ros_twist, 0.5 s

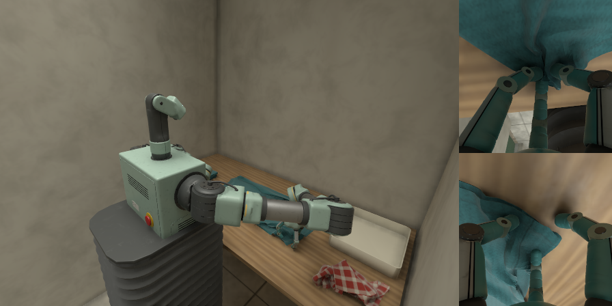R 467 -291 815, 1 0 -100, -97 24 -1, 58, tips 0 -33 146, 32 19 146, -35 22 145. L 318 148 816, 1 0 -100, 35 -94 0, 17, tips 0 31 144, 6 6 147, -8 6 147. Base. Camera -298 -625 1531, 67 65 -36, 70 -72 2

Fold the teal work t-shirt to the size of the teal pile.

right_twist: {linear: {x: 0.000, y: -0.001, z: -0.001}, angular: {x: 0.00, y: 0.00, z: 0.00}}
right_gripper: {position: 0.004}
right_thumb: {thumb_x: 0.000, thumb_y: 0.041, thumb_z: -0.012}
right_index: {index_x: -0.043, index_y: -0.026, index_z: -0.014}
right_middle: {middle_x: 0.059, middle_y: -0.038, middle_z: -0.013}
left_twist: {linear: {x: 0.000, y: -0.001, z: 0.000}, angular: {x: 0.00, y: 0.00, z: 0.00}}
left_gripper: {position: 0.007}
left_thumb: {thumb_x: 0.000, thumb_y: 0.012, thumb_z: 0.003}
left_index: {index_x: 0.017, index_y: -0.009, index_z: 0.012}
left_middle: {middle_x: -0.018, middle_y: -0.010, middle_z: 0.013}
cmd_vel: {linear: {x: 0.000, y: 0.000}, angular: {z: 0.000}}
